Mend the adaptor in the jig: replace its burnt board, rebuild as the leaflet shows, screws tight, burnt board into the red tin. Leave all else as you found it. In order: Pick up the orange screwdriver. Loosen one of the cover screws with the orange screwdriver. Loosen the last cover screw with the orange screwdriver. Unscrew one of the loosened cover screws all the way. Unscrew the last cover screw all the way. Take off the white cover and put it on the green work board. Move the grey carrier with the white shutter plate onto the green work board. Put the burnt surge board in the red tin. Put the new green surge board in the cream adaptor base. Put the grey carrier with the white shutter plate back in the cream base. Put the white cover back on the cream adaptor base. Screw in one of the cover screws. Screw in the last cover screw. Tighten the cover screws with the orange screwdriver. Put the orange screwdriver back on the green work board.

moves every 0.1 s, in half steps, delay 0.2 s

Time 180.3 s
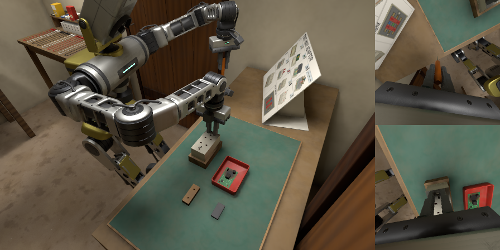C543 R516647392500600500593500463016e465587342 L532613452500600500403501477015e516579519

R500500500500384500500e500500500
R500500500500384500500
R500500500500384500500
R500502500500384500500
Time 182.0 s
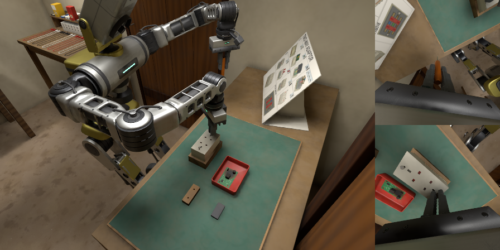C543 R516647392500600500466500594006e465590341 L532613452500600500403501477015e516579519

R500500500500574500500
R500500500500604500500e501488502
R500500500500614500500
R500500500500616500500
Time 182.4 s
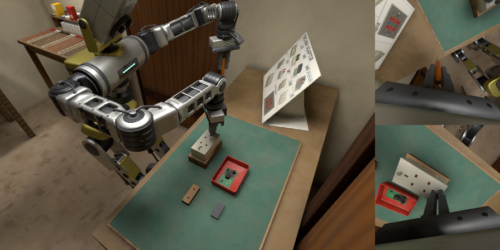C543 R516647392500600500503500600006e465589341 L532613452500600500403501477015e516579519

R500500500500616500500
R500500500500616500500
R500500500500614500500
R500500500500614500500
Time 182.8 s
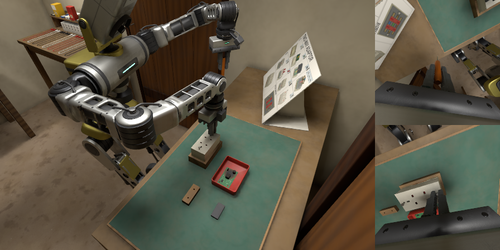C543 R516647392500600500579500561006e465588341 L532613452500600500403501477015e516579519

R500500500500616500500
R500500500500616500500e501488504
R500500500500616500500
R500500500500616500500
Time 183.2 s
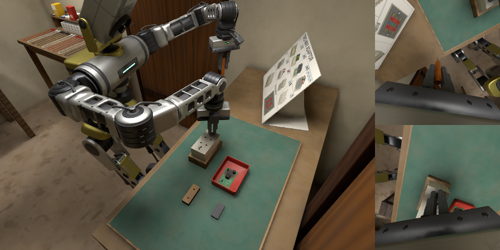C543 R516647392500600500597500477006e465586342 L532613452500600500403501477015e516579519

R500500500500616500500
R500500500500616500500
R500500500500616500500
R500500500500614500500
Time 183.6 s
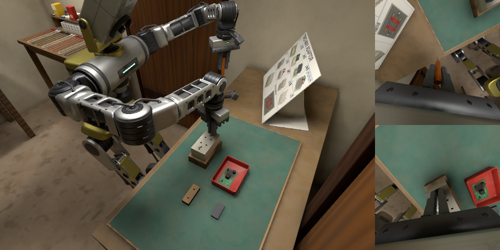C543 R516647392500600500544500410006e465585342 L532613452500600500403501477015e516579519

R500500500500614500500e498488501
R500500500500616500500
R500500500500616500500
R500500500500616500500
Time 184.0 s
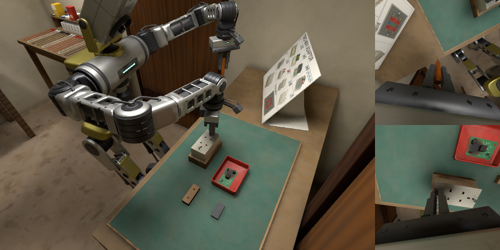C543 R516647392500600500458500409006e465583342 L532613452500600500403501477015e516579519

R500500500500616500500
R500500500500616500500e499484504
R500500500500616500500
R500500500500588500500
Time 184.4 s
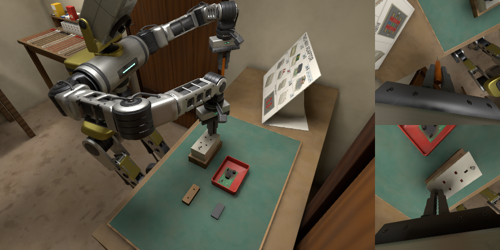C543 R516647392500600500403500475006e465580343 L532613452500600500403501477015e516579519

R500500500500542500500
hold
hold
R500500500500498500510
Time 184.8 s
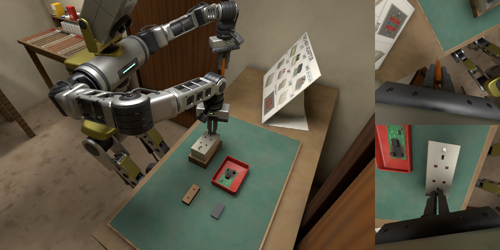C543 R516647392500600500404500527006e465579343 L532613452500600500403501477015e516579519

hold
R500500500500500500500
hold
R500500500500492500500
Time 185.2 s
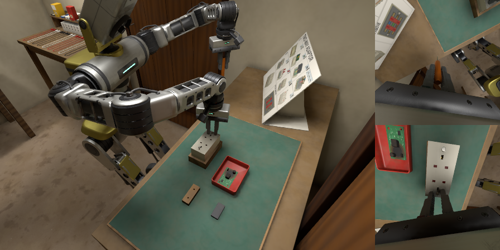C543 R516647392500600500403500526016e465579343 L532613452500600500403501477015e516579519

R500500500500450500500
R500500500500406500500
R500500500500388500500
R500500500500386500500
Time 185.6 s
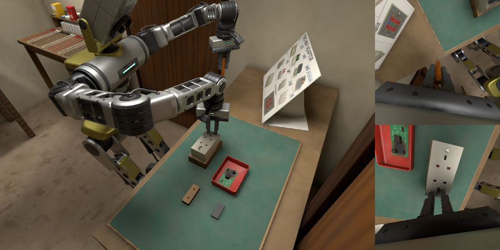C543 R516647392500600500400500500016e465580343 L532613452500600500403501477015e516579519

R500502500500386500500
R500500500500384500500
R499500498499384498500
R499500498499384498500
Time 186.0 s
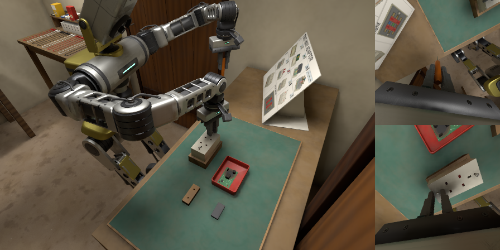C543 R516647392500600500436500423016e465583342 L532613452500600500403501477015e516579519

R500500500500384500500e500500500
R501500502500384500500
R501500502500384500500
R500500500500384500500
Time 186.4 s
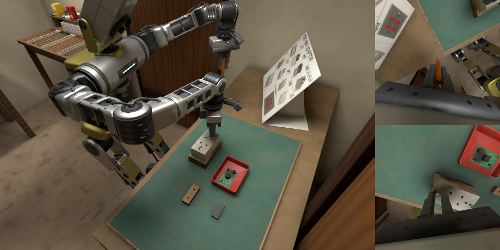C543 R516647392500600500520500402016e465584342 L532613452500600500403501477015e516579519

R500500500500384500500
R500500500500384500500
R500500500500384500500
R499500498500386500500
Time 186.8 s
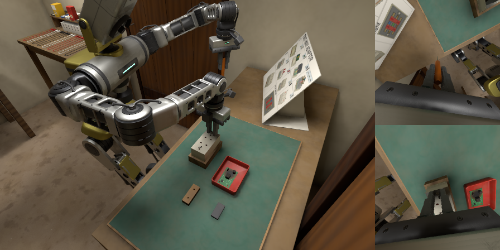C543 R516647392500600500589500454016e465586342 L532613452500600500403501477015e516579519

R500500500500386500500
R500500500500384500500
R500500500500384500500
R500500500500384500500
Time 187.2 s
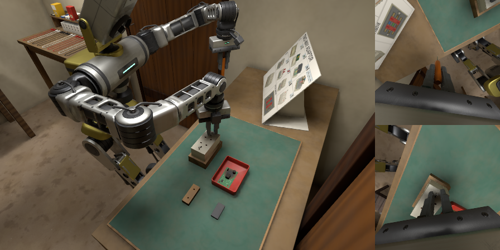C543 R516647392500600500592500539016e465588341 L532613452500600500403501477015e516579519

R500500500500384500500e500500500
R500500500500384500500
R500500500500384500500
R500500500500392500500
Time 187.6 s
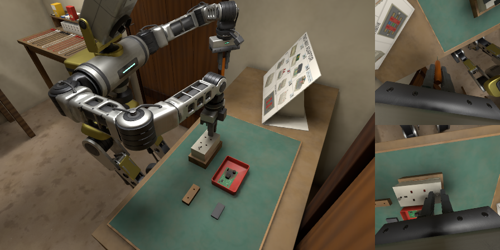C543 R516647392500600500527500596016e465589341 L532613452500600500403501477015e516579519

R500500500500434500500
R500500500500478500500
hold
hold
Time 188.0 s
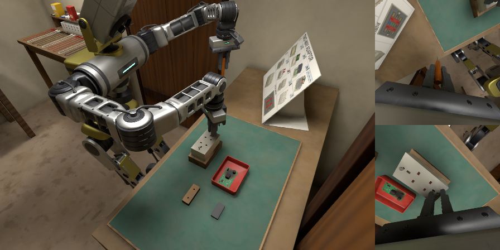C543 R516647392500600500465500594016e465589341 L532613452500600500403501477015e516579519

R500500500500500500484
hold
hold
hold
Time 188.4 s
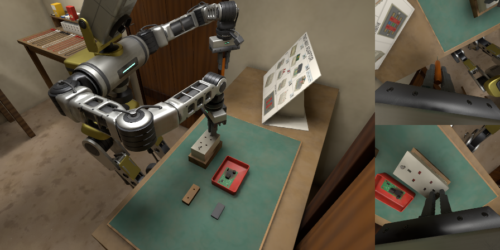C543 R516647392500600500465500594006e465590341 L532613452500600500403501477015e516579519

R500500500500508500500
R500500500500550500500
R500500500500594500500
R500500500500612500500
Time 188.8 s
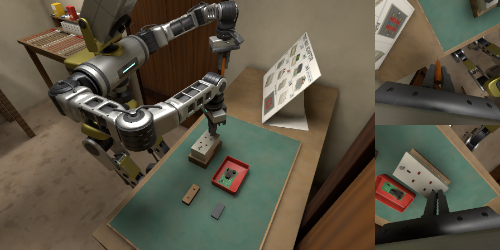C543 R516647392500600500481500598006e465589341 L532613452500600500403501477015e516579519

R500500500500614500500e501492502
R500500500500614500500
R500500500500616500500
R500500500500616500500
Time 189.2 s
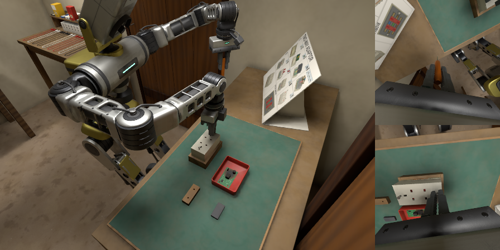C543 R516647392500600500563500578006e465588341 L532613452500600500403501477015e516579519

R500500500500616500500
R500500500500616500500e501486504
R500500500500616500500
R500500500500614500500
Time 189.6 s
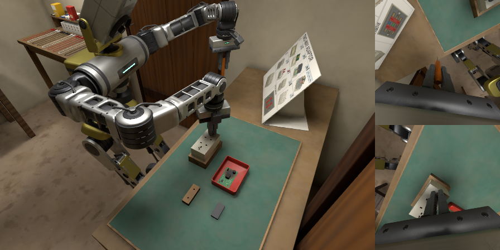C543 R516647392500600500600500500006e465587341 L532613452500600500403501477015e516579519

R500500500500614500500
R500500500500616500500
R500500500500616500500
R500500500500616500500
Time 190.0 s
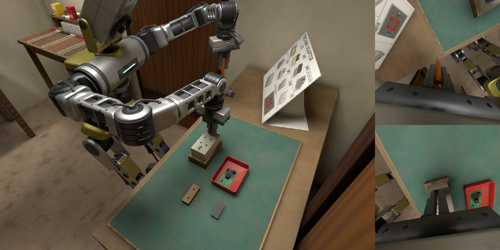C543 R516647392500600500564500423006e465585342 L532613452500600500403501477015e516579519

R500500500500616500500
R500500500500616500500
R500500500500616500500
R500500500500614500500
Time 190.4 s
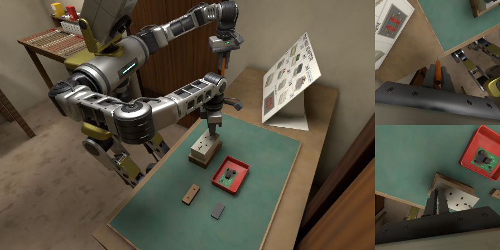C543 R516648392500600500480500402006e465584342 L532613452500600500403501477015e516579519

R500500500500614500500e499484503
R500500500500616500500
R500500500500616500500
R500500500500616500500
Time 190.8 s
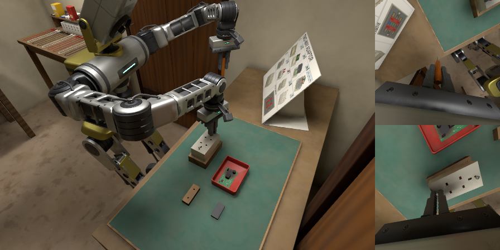C543 R516648392500600500412500453006e465581342 L532613452500600500403501477015e516579519

R500500500500608500500
R500500500500566500500
R500500500500522500500
hold
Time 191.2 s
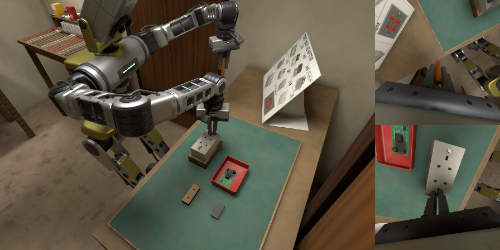C543 R516648392501600500403501524006e465580343 L532613452500600500403501477015e516579519

hold
R500500500500500500524
hold
hold
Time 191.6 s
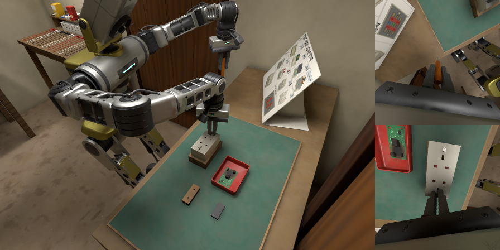C543 R516648392501600500403501525020e465580343 L532613452500600500403501477015e516579519

hold
R500494500
R500480500
R499472496500480500500
R495478493500442500500
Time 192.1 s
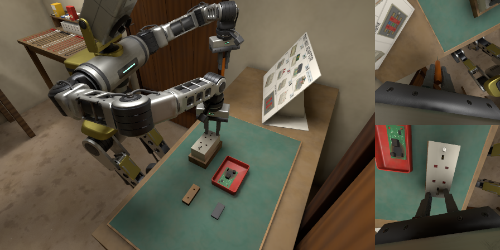C543 R516647392501600500403501525030e464579343 L532613452500600500403501477015e516579519

R492488490500412500500
R491496486501396502500
R491500486500388500500
R491502486500386500500
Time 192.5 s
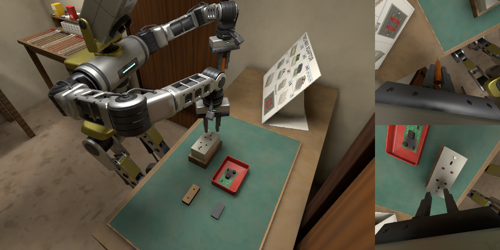C543 R515642390500600500403500476030e463579340 L532613452500600500403501477015e516579519

R491500486500386500500e491502488
R490500484500388500500e488502485
R489500487500388500500
R489500487500386500500
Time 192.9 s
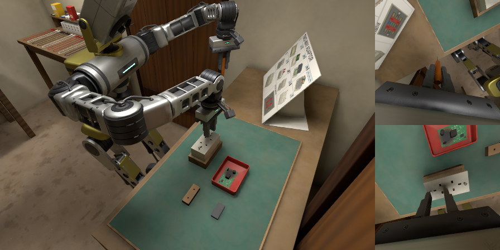C543 R513642387500600500456500410030e460581337 L532613452500600500403501477015e516579519

R491500486500386500500
R491500486500386500500
R490500484500386500500
R490500484500388500500
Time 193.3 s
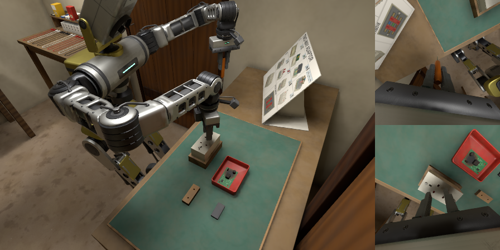C543 R510642384500600500540500408030e458583334 L532613452500600500403501477015e516579519

R491500486500388500500
R491500488500386500500e490504489
R491500486500386500500e487500488
R490500484500386500500e487502488
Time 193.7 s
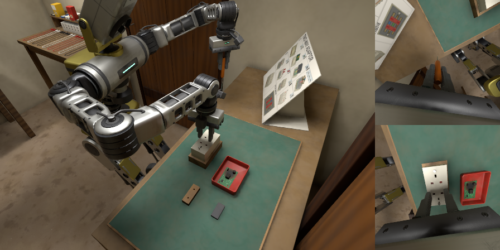C543 R508642381500600500596500471030e456585331 L532613452500600500403501477015e516579519

R491500486500386500500
R491500486500388500500
R491500486500388500500
R491500486500386500500
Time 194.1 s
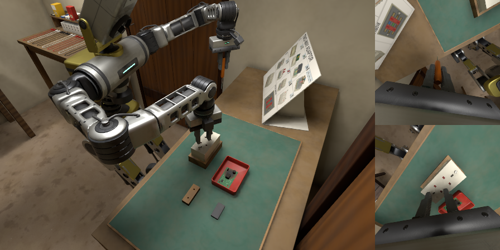C543 R506642378500600500583500555030e453586328 L532613452500600500403501477015e516579519

R491500486500388500500
R491500486500394500500e488502490
R491500488498410501500e491500493
R493502492498434501500e494500496
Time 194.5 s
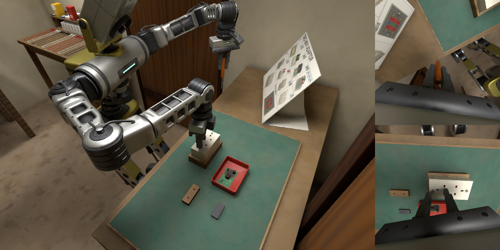C543 R504642375500600500513500599030e450588326 L532613452500600500403501477015e516579519

R496502495500460500500e494500496
R499498498500484500500
hold
R500500500500500500500
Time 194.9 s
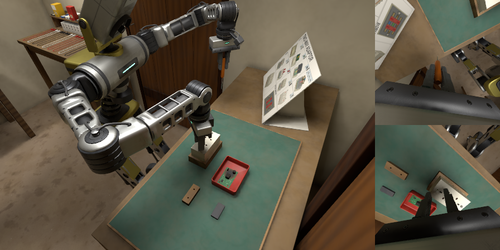C543 R503643373500600500470500595030e449588325 L532613452500600500403501477015e516579519

hold
hold
hold
hold
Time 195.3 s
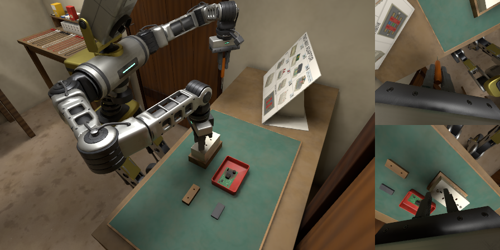C543 R503642373500600500470500595030e449588325 L532613452500600500403501477015e516579519

R500508500500500500486
R498516501500498500500
R498516501
R500512500
hold
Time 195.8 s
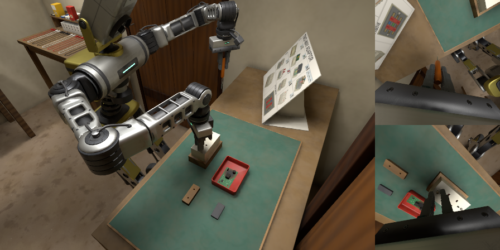C543 R503645373500600500469500595016e449589325 L532613452500600500403501477015e516579519

R500502500
hold
hold
R500500500500500500484
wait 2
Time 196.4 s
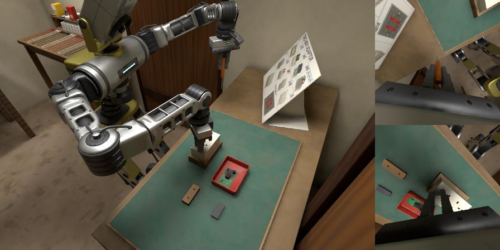C543 R503646373500600500469500595016e449589325 L532613452500600500403501477015e516579519

hold
R500500500500526500500
R500500500500574500500
R500500500500606500500
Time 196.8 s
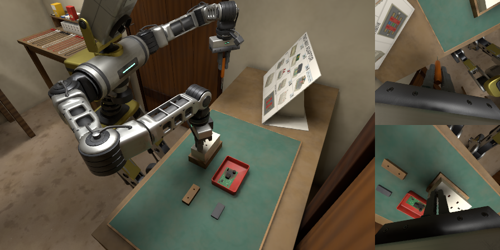C543 R503646373500600500471500596006e449589325 L532613452500600500403501477015e516579519

R500500500500614500500
R500500500500614500500e497492499
R500500500500614500500
R500500500500616500500
